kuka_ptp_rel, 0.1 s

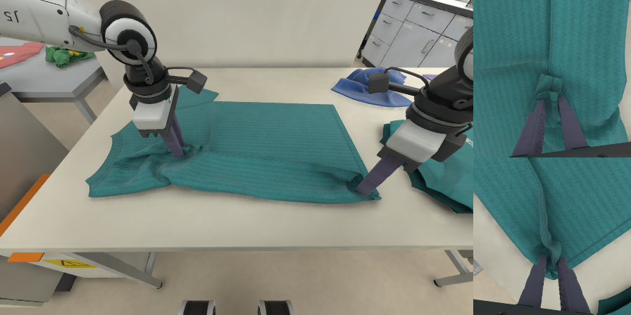R joints 131 63 -122 124 -72 85 14, 360 -274 852, 0 0 -100, 66 -75 0, 20. L joints 128 30 -127 105 -68 65 -27, 473 146 846, 14 0 -99, -99 -2 -14, 22. Torso joints 212. Base. Head 0 49. Camera 148 0 1178, 66 0 -75, 0 -100 0

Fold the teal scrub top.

; hold
